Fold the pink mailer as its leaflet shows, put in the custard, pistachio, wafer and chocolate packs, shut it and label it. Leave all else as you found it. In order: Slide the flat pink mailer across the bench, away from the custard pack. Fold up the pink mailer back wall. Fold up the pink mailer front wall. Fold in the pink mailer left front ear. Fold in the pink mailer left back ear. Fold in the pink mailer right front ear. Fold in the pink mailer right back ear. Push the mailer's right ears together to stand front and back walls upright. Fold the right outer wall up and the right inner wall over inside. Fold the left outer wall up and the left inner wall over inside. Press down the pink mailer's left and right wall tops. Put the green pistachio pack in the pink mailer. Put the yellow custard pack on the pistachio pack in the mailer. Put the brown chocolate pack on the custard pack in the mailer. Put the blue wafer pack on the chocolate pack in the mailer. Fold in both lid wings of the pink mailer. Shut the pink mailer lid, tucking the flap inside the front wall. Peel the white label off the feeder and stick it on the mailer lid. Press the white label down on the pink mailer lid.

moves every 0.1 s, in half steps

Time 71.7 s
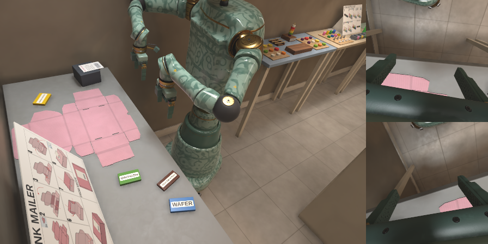C542 R471670528501600501541500409110e460601598 L508667455501600500541499409110e558617404

hold
R500498500 L500498500
hold
Re499504501 Le497502497
R501498501e496508501 L501498501e495506494
Re496510501 Le493508493
Re496510501 Le493506493
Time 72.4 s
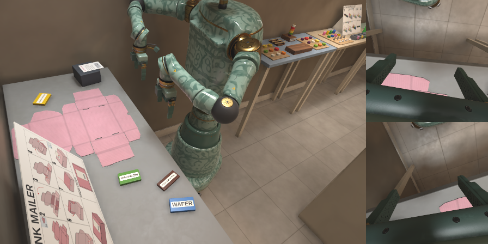C542 R471669528501600501541500409110e459602598 L508666455501600500541500409110e557618403

Re494512500 Le492506494
Re493514501 Le490510493
Re492516500 Le489510491
Re492518500 Le488510490
R503498500e492520500 L501496501e486510491
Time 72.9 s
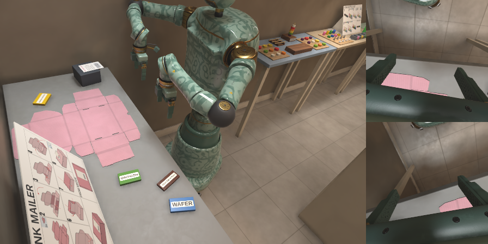C542 R471669528501600500541500409110e457606598 L508667455501600500542499409110e554621401

Re492518500 Le486508491
R501498501e492518500 Le488508490
Re490520498 Le486510491
Re490522498 Le486510491
Re489520497 Le488508492
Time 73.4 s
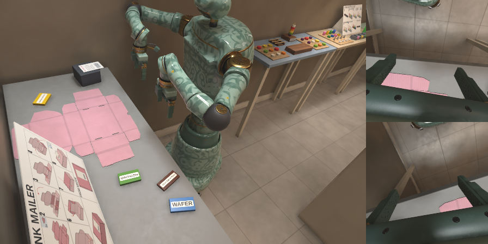C542 R471669528501600500541500409110e455612598 L508666455501600500542499409110e551623398

Re489518497 Le488508492
Re489520497 Le488510492
R503500500e489522497 Le488510492
Re490522495 L501498501e489508494
Re492518497 Le490508495
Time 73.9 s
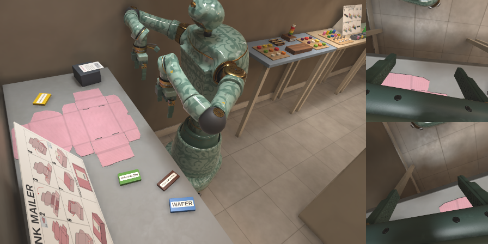C542 R471669528501600500541500409110e452618597 L508666455501600500542499409110e547626397

R501500501e492516497 L501500501e492508494
Re490516495 Le492508494
Re490518495 Le492508494
Re490518495 L501500501e490508495
R503500500e489518494 Le490508495
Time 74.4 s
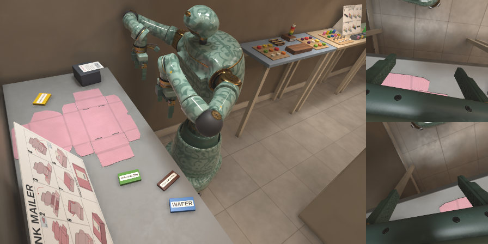C542 R471669528501600500541500409110e450622596 L508666455501600499542499409110e545628395

Re492516494 Le492506497
R500502500e493512496 Le494506497
Re496508498
R501502501 L503502500
hold
